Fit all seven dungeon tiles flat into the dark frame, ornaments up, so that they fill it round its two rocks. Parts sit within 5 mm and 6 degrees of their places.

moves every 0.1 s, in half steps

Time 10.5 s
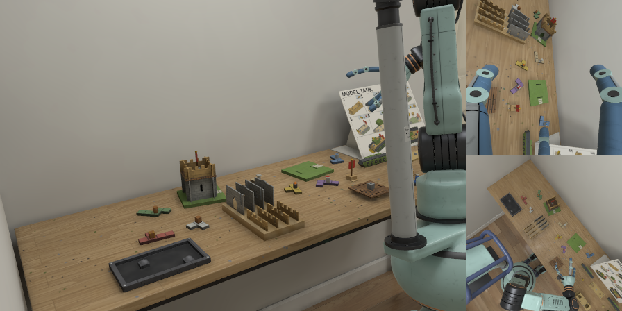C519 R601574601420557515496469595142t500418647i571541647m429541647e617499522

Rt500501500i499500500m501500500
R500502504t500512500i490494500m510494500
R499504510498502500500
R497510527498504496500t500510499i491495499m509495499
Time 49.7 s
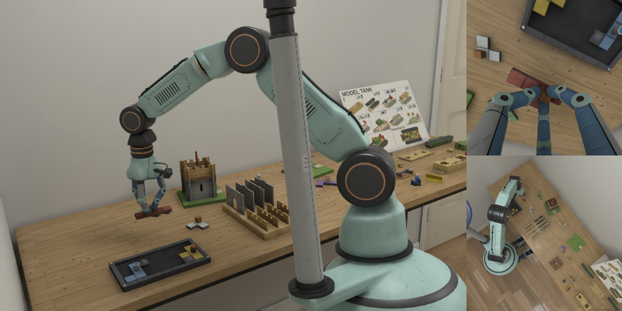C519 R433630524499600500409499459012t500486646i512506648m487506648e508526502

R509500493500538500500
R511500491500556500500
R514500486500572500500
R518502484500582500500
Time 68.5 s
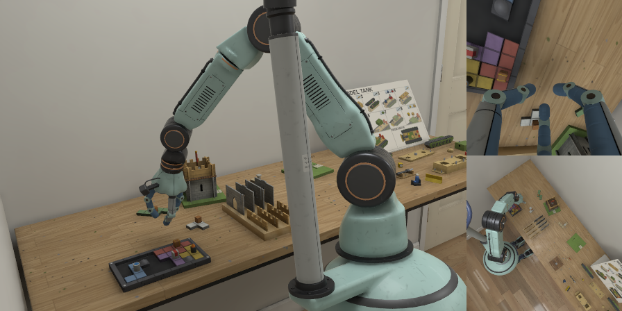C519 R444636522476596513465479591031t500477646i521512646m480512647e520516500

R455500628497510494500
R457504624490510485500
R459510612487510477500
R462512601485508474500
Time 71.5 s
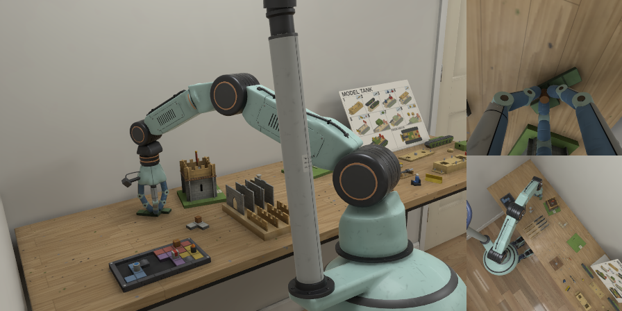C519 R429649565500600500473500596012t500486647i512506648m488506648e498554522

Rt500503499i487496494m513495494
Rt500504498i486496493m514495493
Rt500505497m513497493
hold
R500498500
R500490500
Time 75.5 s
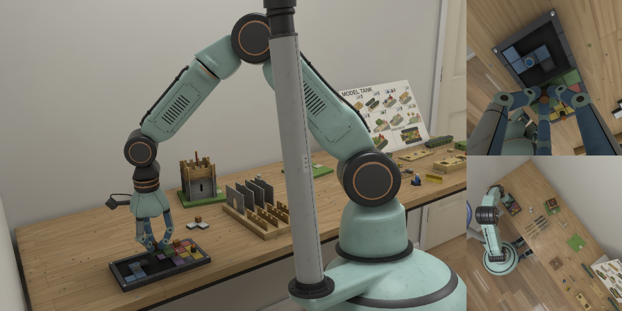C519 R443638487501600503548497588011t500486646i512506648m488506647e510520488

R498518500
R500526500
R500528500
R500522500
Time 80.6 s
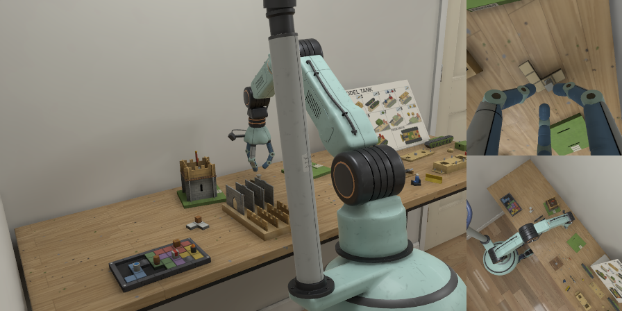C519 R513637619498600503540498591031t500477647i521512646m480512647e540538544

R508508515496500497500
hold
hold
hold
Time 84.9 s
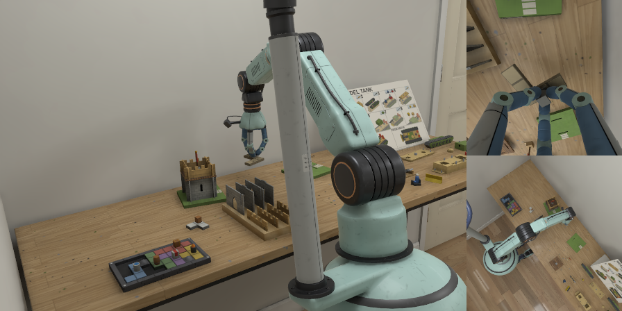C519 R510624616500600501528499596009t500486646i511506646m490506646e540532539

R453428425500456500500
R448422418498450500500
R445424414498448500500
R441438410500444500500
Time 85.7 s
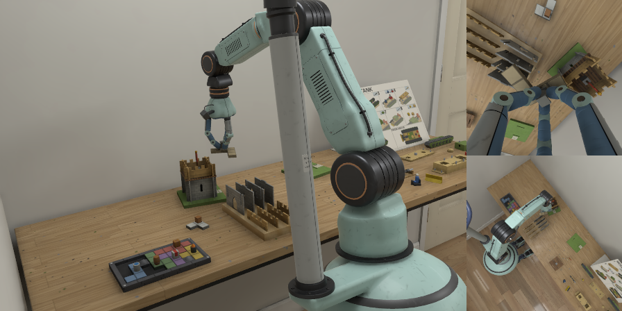C519 R482604574500600501442499581009t500486646i511506646m490506646e538513512

R431532396500436500500
R431536394500436500500
R428536392500434500500
R429536394500434500500
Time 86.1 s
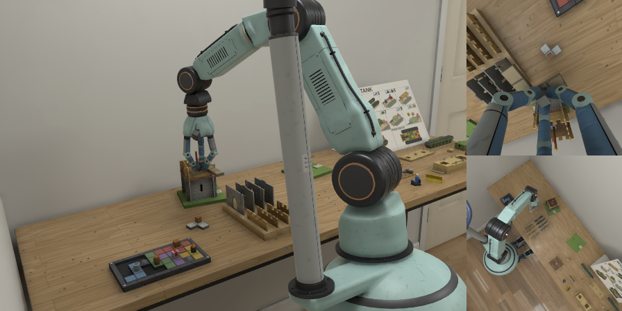C519 R469610553500600502413499549009t500486646i511506646m490506646e534511505

R429536394500434500500
R431538394500436500500
R429538394500434500500
R429536394500434500500
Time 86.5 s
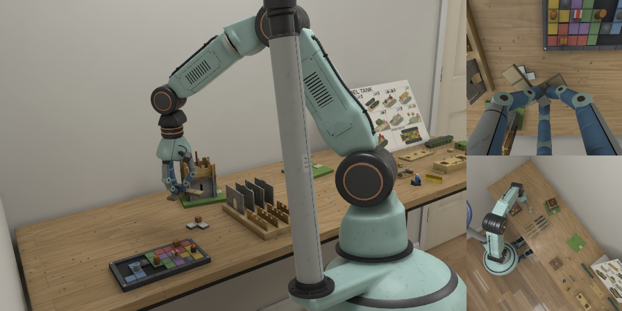C519 R452620527499600503400499494009t500486646i511506646m490506646e525513501

R431536394500436500500
R431536394500436500500
R431536394500436500500
R433536399500438498500
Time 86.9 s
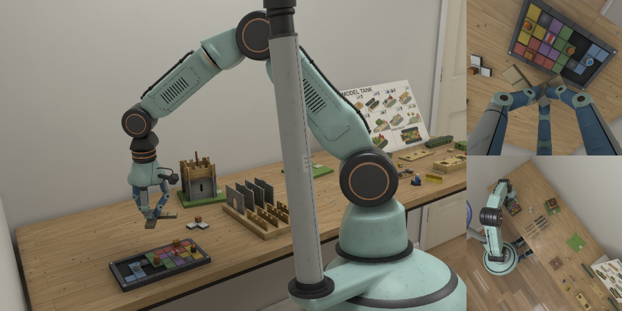C519 R437627503499600503415500448009t500486646i511506646m490506646e514518494

R434536401500438498500
R443532414500448500500
R453530429500456500500
R468526452500470500500
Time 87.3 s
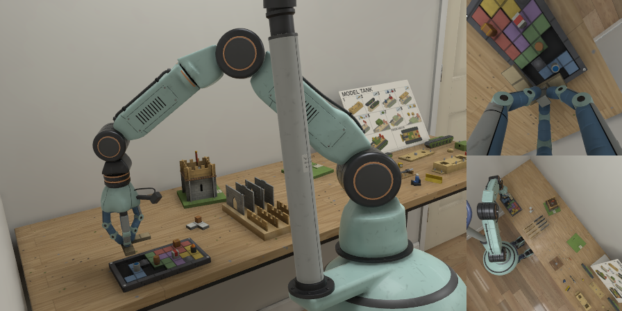C519 R425635485499600503440502420009t500486646i511506646m490506646e502526487

R480524470500482502500
R490516485500490502500
R497512494
hold
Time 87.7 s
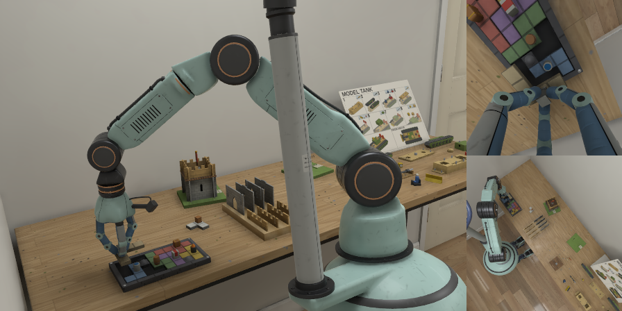C519 R423638482498600503445502416009t500486646i511506646m490506646e498529485

R500502502
hold
R500500500
hold
R500504500498500500500
R500510502498500498500
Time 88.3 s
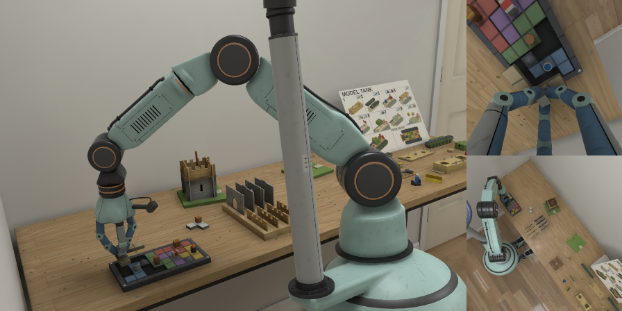C519 R423638482498600503445501416009t500486646i511506646m490506646e498529485

R500520502
R500526500
R500526500
R500522500
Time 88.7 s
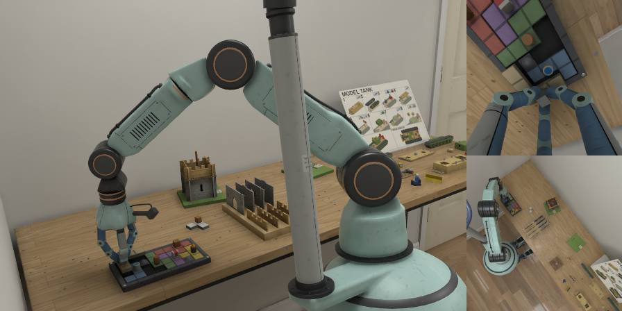C519 R423643483499600502445501416009t500486646i511506646m490506646e496532485

R500512500
hold
hold
R500506498
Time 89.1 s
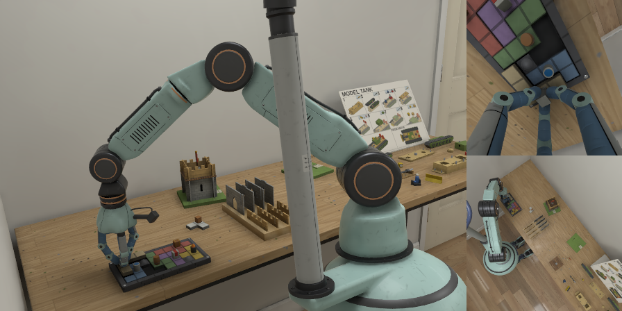C519 R423645483499600502445501416009t500486646i511506646m490506646e496533485

R500510498
R500510500
R502508500
R502508500
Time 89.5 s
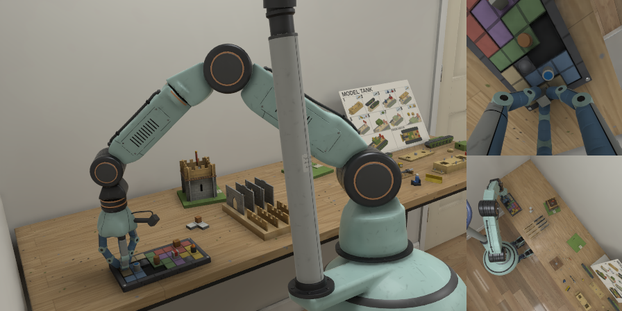C519 R423647482499600502445501416009t500486646i511506646m490506646e495534485

R500506500
R498504500
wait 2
Rt500500501i499500500m500500501
Rt500500501i499500500m500500501
Rt500499500i501500500m499501500
R500498500t500497499i503501500m498501499
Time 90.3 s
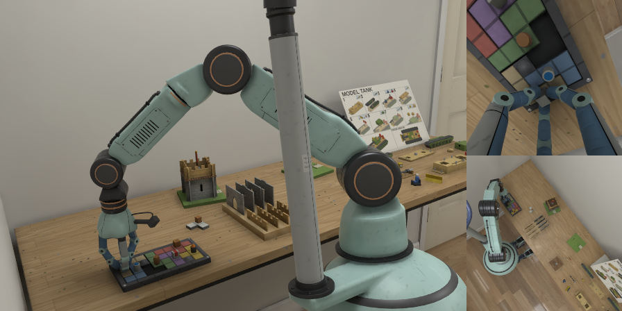C519 R423648482499600502445501416011t500485647i512506647m489506647e494534485

R500494500t500495499i504503500m496503499
R502486500t500492500i509505500m491505500
R505472505500506504500t500494500i507505500
R512460517499514508500i505503500
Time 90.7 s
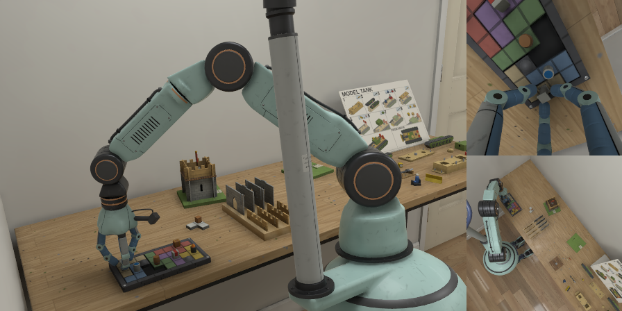C519 R423646483499600502444501417024t500479646i517510647m484510646e496532485

R526460535500528516500
R539466554499544522500
R551476572495562529500
R559488588494574531500
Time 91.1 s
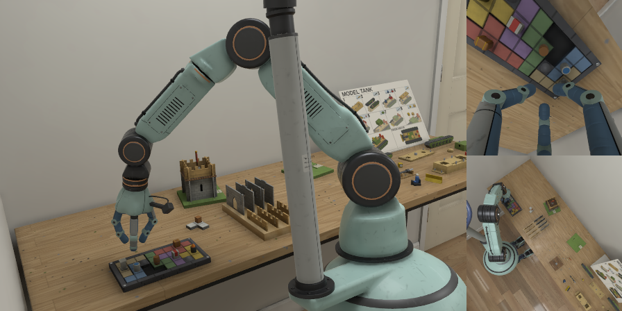C519 R429638492485599504425491434030t500477646i520512647m480512647e510520491

R564492593491578525500
R564494593488578518500
R561496591485578508500
R560498593482578500500
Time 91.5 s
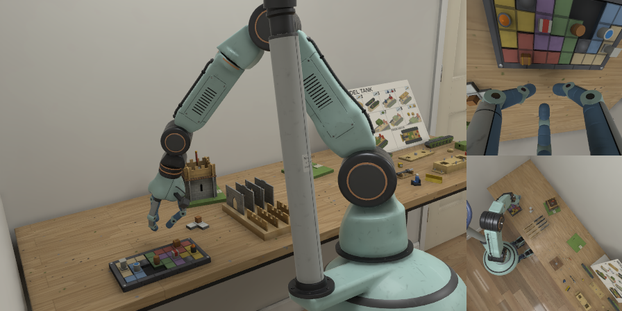C519 R445636515473596510404473496030t500477646i520512647m480512647e522514497

R558502594481578492500
R557506592480576486500
R553508584482570482500
R545510573483562480500
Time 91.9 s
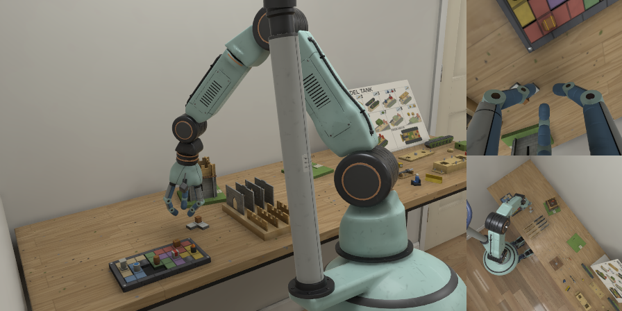C519 R457637534486599507416485552030t500477646i520512647m480512647e524515505

R535510558486550482500
R525510543488536485500
R515506526495522489500
R508502515497512494500
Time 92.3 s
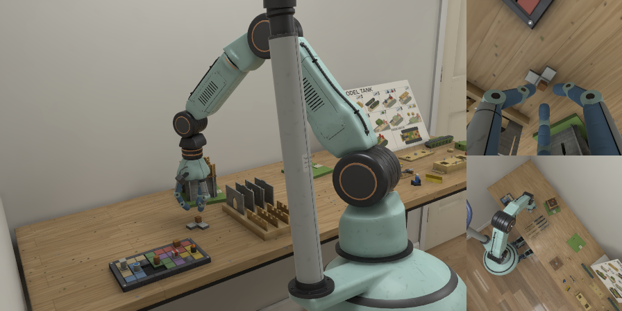C519 R464639544499600500434499575030t500477646i520512647m480512647e522519511

hold
hold
hold
R502516500502500498500
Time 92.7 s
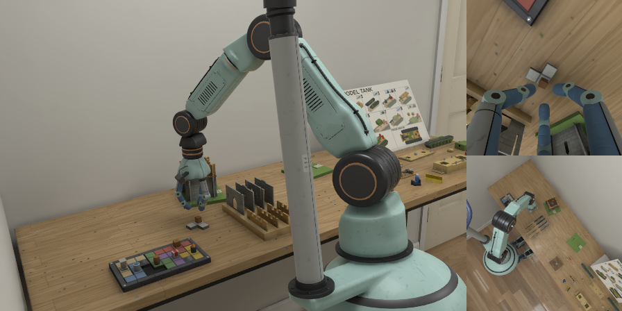C519 R464639545499600500436500576030t500477646i520512647m480512647e522520511

R504532500
R502538500
R500538500
R500532500
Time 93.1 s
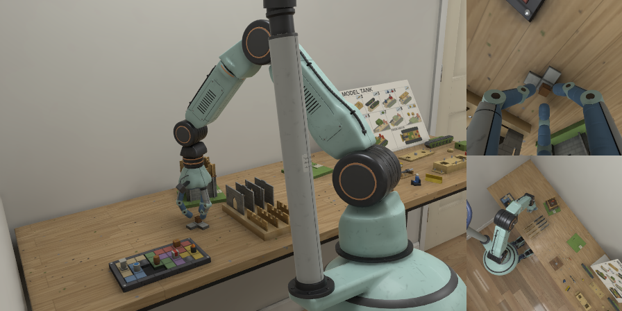C519 R465647545501600500436500577030t500477646i520512647m480512647e518523513

R500524500
R500514500
hold
hold
Rt500508500i493496500m507496500
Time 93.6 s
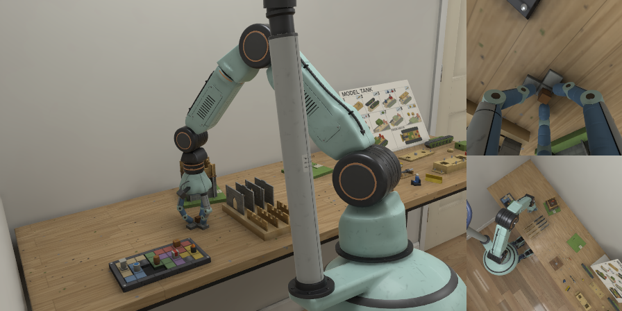C519 R465650545500600500436500577030t500477646i520512647m480512647e517525514

Rt500510500i494496501m506496501
Ri493496500m507496500
Ri493496499m506496499
Ri492496499
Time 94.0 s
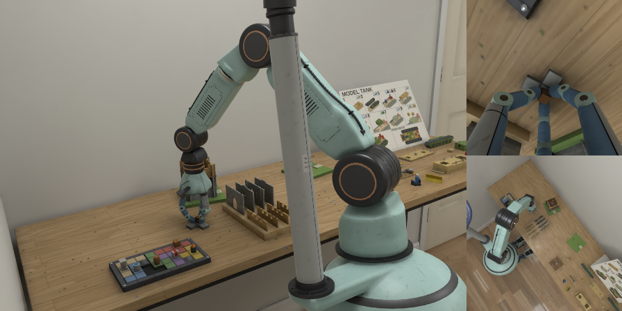C519 R465650545500600500436500577015t500485647i514508648m486508648e517525514

Rt500503500i492496499m508496498
Rt500504500i491496498m510496497
Rt500505499i489495496m511496497
Rt500506497i487494493m514496494
Rt500507496i487495493m516496492
hold
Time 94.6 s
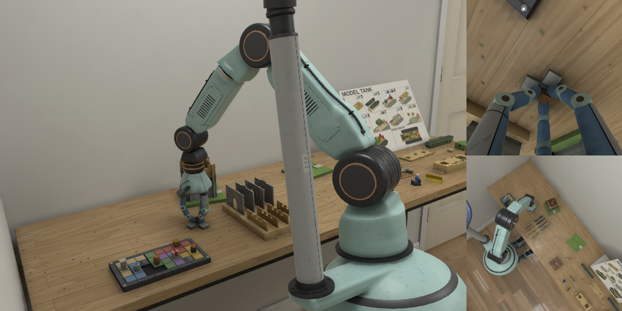C519 R465650545500600500436500577012t500486647i513507648m487507648e517525514

hold
R500492500
R500478500
R500454500
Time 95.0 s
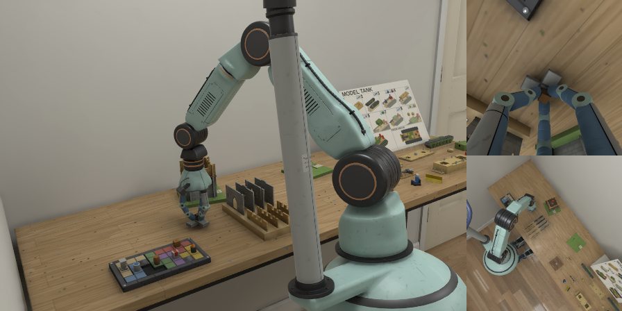C519 R465646545500600500436500577012t500486647i513507648m488507648e518523513

R500432500
R500422500
R500426500
R500454498
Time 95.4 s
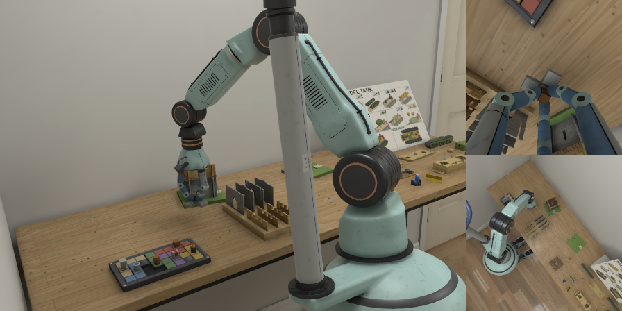C519 R464631545500600500436500577012t500486647i513507648m488507648e525517509

hold
R500500500
hold
hold
hold
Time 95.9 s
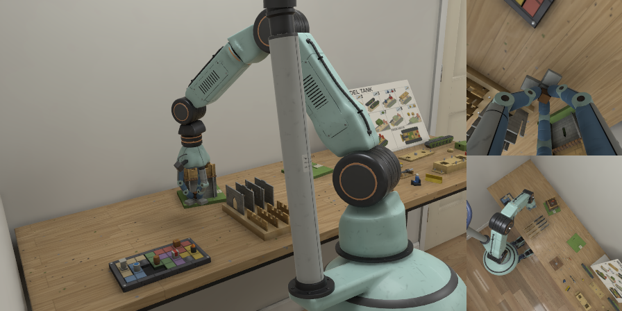C519 R465630545500600500436500576012t500486647i513507648m488507648e525516508

R497498494500494500500
R494498487500482500500
R490494471500464500500
R485492458500448498500
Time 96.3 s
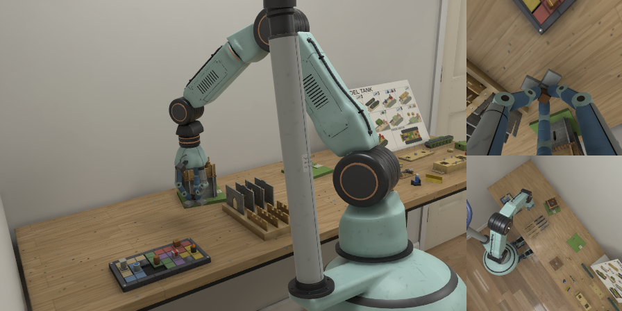C519 R463629540500600500422500562012t500486647i513507648m488507648e525516507

R481490446500434498500
R478490438498422500500
R476490436498416500500
R476494434498416500500
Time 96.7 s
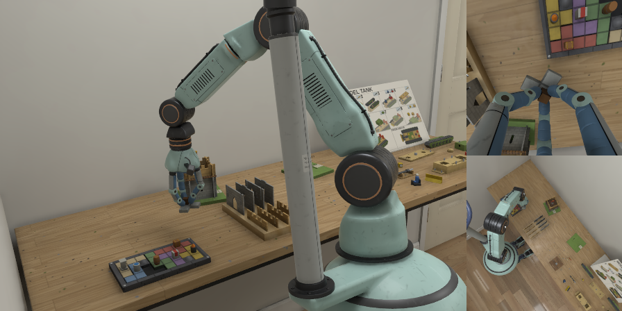C519 R458627527500600500400500507012t500486647i513507648m488507648e525514502

R476498432498416500500
R476500434498418500500
R476502434496416500500
R478506436496416500500
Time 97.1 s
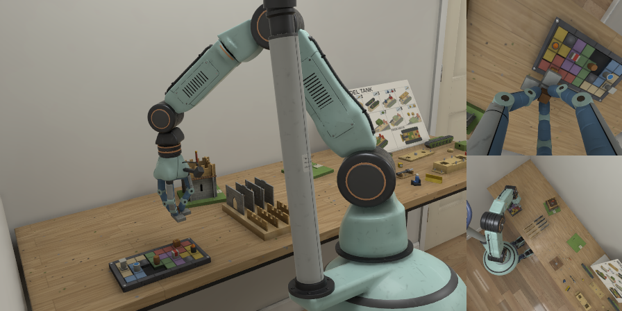C519 R453627512500600498415500447012t500486647i513507648m488507648e522514498

R476510432498414500500
R476512432498416500500
R476514434496416502500
R476516434496416502500
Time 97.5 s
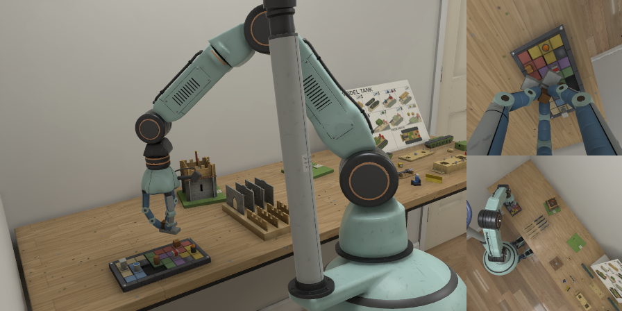C519 R448630498501600497464498407012t500486647i513507648m488507648e518515494

R476516434498416502500
R476516434498416502500
R478518438498422502500
R481518446498430502500
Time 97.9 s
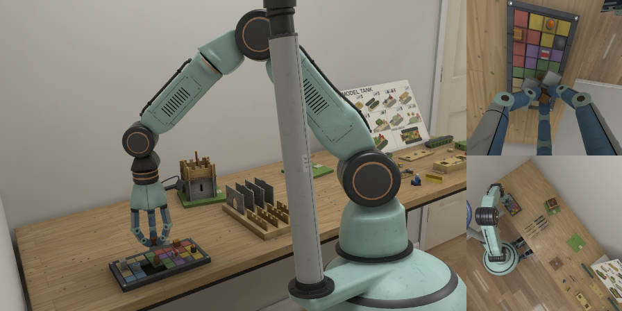C519 R443634484501600497524497403012t500486647i513507648m488507648e512518489

R485520458498446502500
R490520471498462502500
R494516487498480502500
R498510496
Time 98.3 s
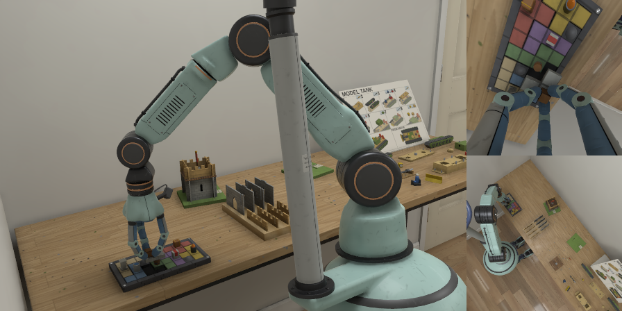C519 R441638478501600496547496412012t500486647i513507648m488507648e508520486

R500506500500500500500
hold
hold
R500498500
hold
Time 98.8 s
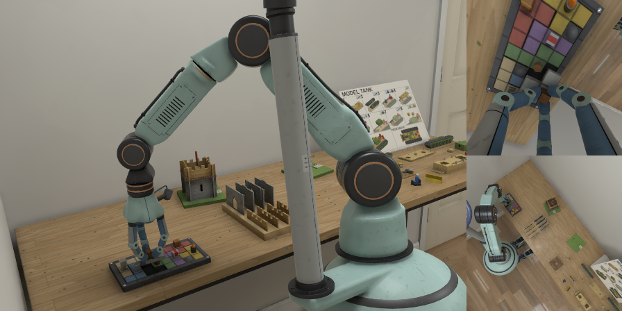C519 R441638478501600496547496412012t500486647i513507648m488507648e508520486

hold
R500506500500498500500
R500512502
R500518502
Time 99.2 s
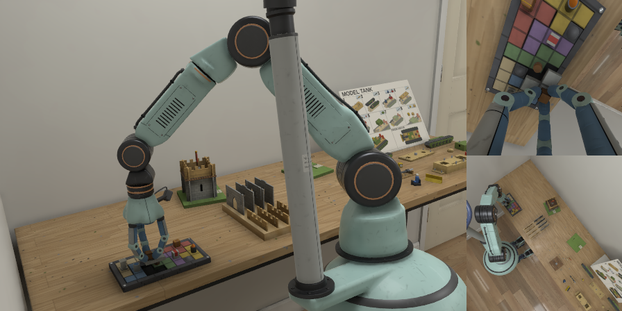C519 R441639478501600496548496412012t500486647i513507648m488507648e507521486

R500524500
R500526500
R500522500
R500512500
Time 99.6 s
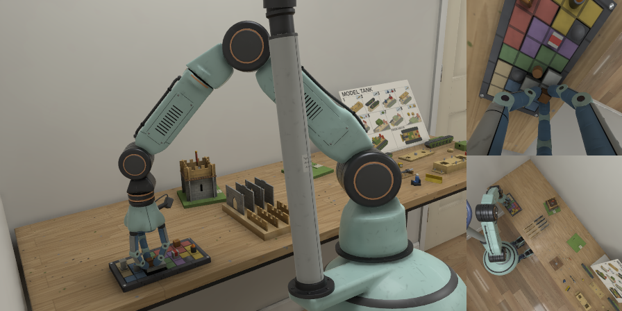C519 R441645478501600496548496412012t500486647i513507648m488507648e505523486

hold
R500500500
hold
R500500500500500498500
hold
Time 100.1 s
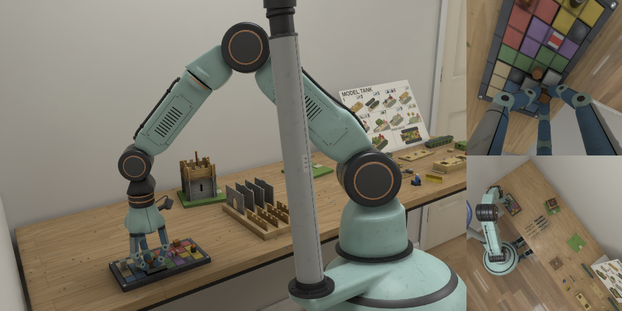C519 R441645478502600496548496412012t500486647i513507648m488507648e505523486

R500502500500500498500
R500506500
R500510500
R500510500
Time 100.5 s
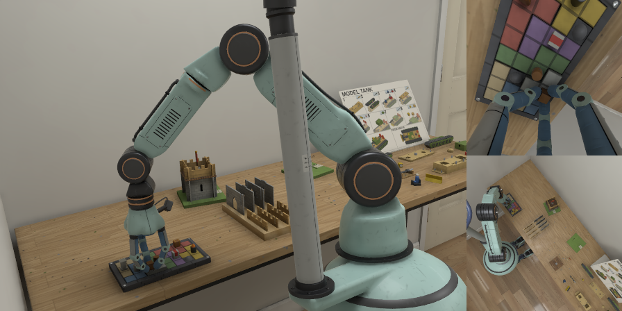C519 R441647478502600496548495412012t500486647i513507648m488507648e504524486

R500510498
R498508498
R498506500
hold
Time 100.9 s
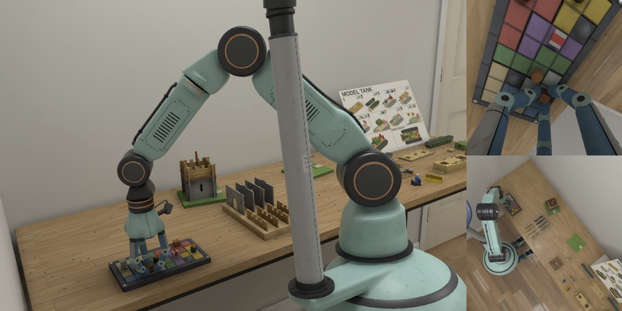C519 R441648478502600496548495412012t500486647i513507648m488507648e503525486

hold
hold
Rt500500499i498499499m501499499
Rt500499500i499500500m501500500
Rt500498500i502501500m498501500
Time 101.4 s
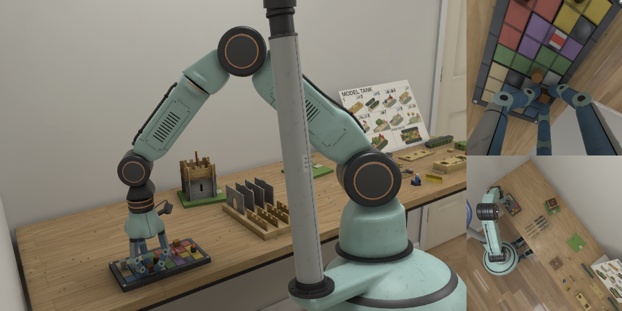C519 R441648478502600496548495412015t500485647i514507649m486507648e503525486

R500498500t500497500i503502500m497502500
R500494500t500490500i509506499m491506499
R500484500t500492500i507505498m493505498
R502466504t500495500i504503499m496503499
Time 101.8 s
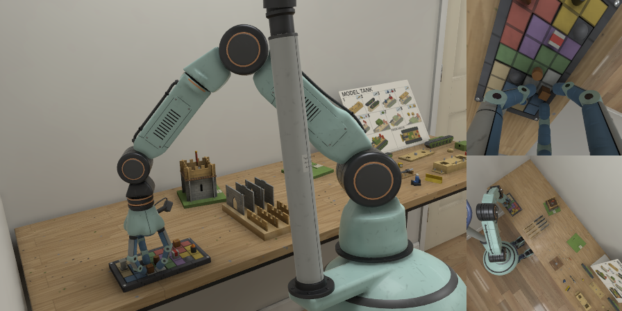C519 R441645478502600496548495412031t500477647i521512647m480512647e503525486

R507446509500500504500i500501499
R518428518503500510500
R526416529506500517500m500499500
R531412539507502525500
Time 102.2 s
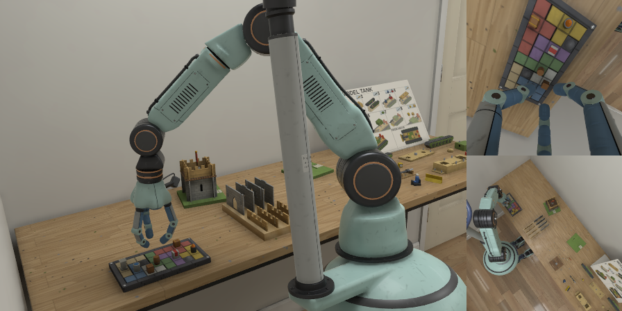C519 R444631482494600498548501412032t500476647i521512647m479512647e516515487

R535420542507502527500
R531432537507500523500
R524450529506500517500
R514468518503500510500
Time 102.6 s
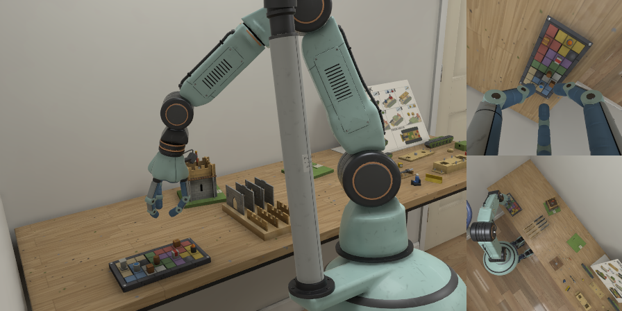C519 R450616490476597503546514412032t500476647i521512647m479512647e536505488

R507482511502500504500
hold
hold
hold
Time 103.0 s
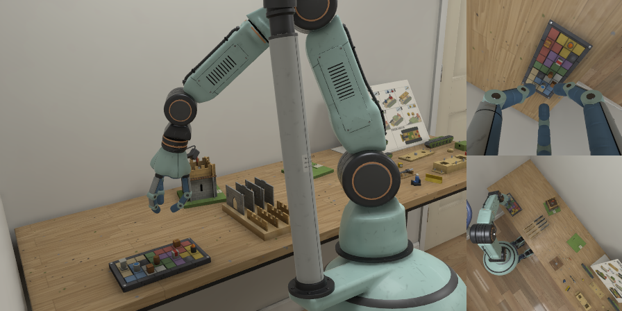C519 R451614492475597504546516412032t500476647i521512647m479512647e539504488

hold
hold
hold
hold
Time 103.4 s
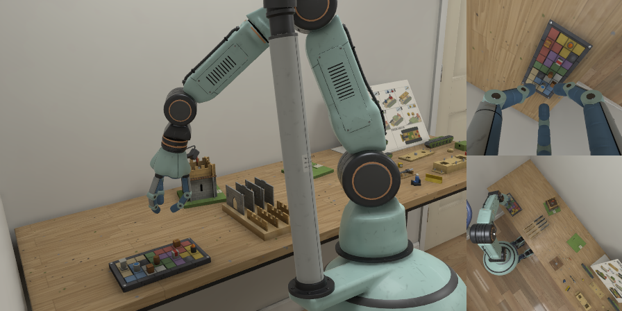C519 R451614492475597504546516412032t500476647i521512647m479512647e539504488

hold
hold
hold
hold
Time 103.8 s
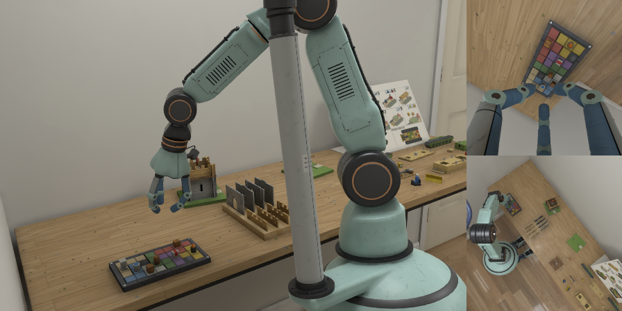C519 R451614492475597504546516412032t500476647i521512647m479512647e539504488

done
